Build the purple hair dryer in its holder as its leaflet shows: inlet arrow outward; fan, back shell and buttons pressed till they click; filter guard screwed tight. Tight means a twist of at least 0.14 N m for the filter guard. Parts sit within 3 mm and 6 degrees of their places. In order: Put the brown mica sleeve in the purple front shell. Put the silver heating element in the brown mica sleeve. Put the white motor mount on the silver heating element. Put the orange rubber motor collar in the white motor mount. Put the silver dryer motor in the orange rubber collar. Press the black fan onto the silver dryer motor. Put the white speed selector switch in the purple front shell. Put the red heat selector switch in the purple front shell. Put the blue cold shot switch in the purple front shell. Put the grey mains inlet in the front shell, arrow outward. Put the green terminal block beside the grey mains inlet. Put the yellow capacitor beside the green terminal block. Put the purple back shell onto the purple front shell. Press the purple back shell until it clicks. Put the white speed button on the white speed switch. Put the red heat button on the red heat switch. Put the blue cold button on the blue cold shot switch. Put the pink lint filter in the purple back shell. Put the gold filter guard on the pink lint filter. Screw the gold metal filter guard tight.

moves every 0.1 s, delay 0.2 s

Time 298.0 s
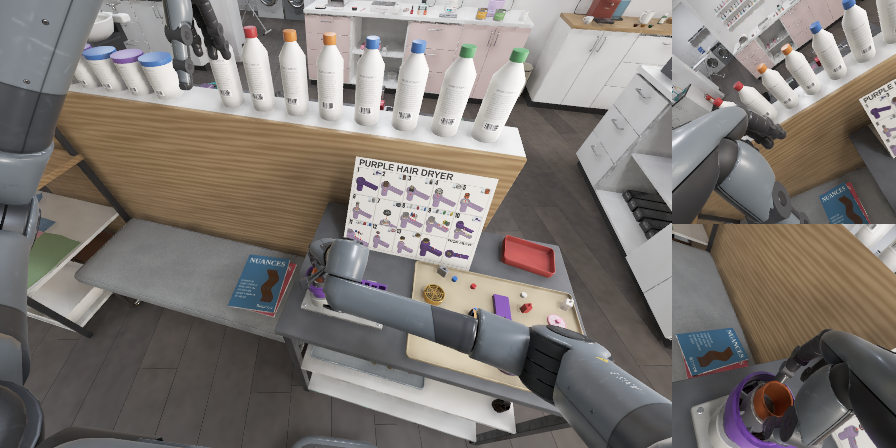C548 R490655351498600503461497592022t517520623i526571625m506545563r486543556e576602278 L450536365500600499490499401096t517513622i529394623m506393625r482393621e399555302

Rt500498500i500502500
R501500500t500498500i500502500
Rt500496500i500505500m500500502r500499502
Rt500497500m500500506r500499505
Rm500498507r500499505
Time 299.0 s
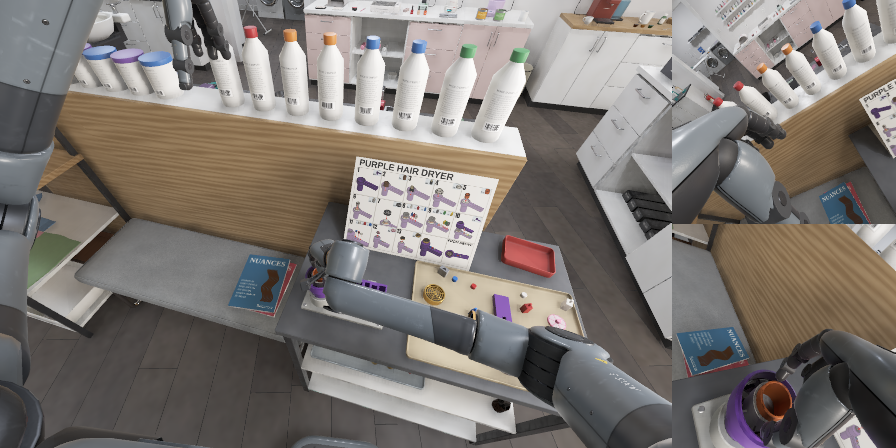C548 R490656351498600503461497592030t517515623i526578625m506543572r487541563e577602278 L450536365500600499490499401096t517513622i529394623m506393625r482393621e400555302

R546495486500509500500t500502500i500497499
R550502486500510500500t500506500i499493499m500500498r500500499
R551506486499510500500t500501500i500499500m500500501r500500501
R549508485499509500500t501504500i500496500m500500499r500500499
R549508485500509499500t500499500i500501500m500500501r500500501e529492471
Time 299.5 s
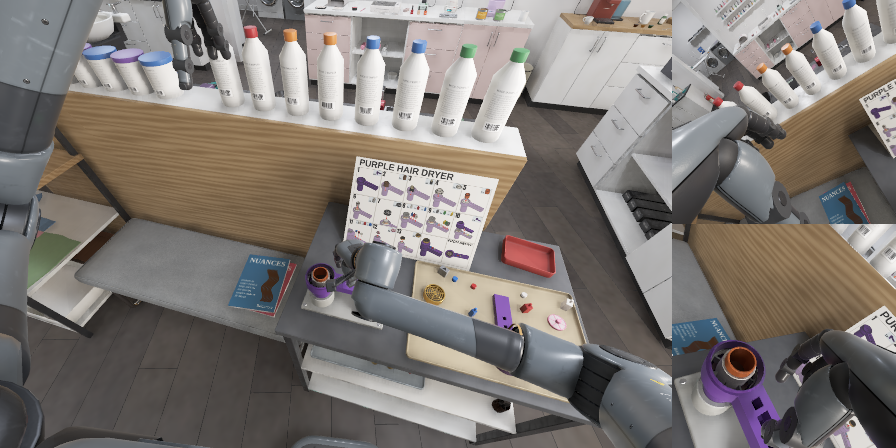C548 R511650345498600504474496596023t517519623i526573624m506544574r487540566e595600266 L450536365500600499490499401096t517513622i529394623m506393625r482393621e399555302

R549508486500510499500i500501500e527490471
R549508486500510500500t500499500e525489470
R549509485500510500500e523487470
R550509485499510500500
R549508486500509500500
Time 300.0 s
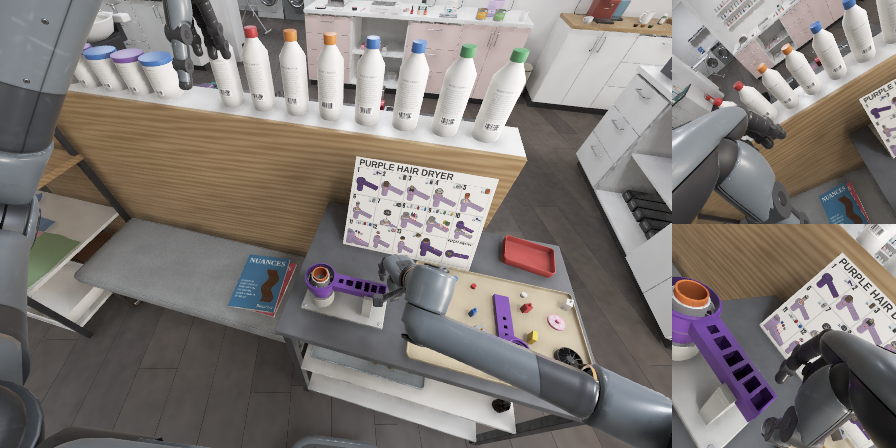C548 R535654338499600504489496599024t517518623i526574625m506544575r487540567e607596253 L450536365500600499490499401096t517513622i529394623m506393625r482393621e400555302

R548508486500509499500
R549508486500510499500
R549508486500510500500
R549509485500510500500e513479477
R549510485500510500500
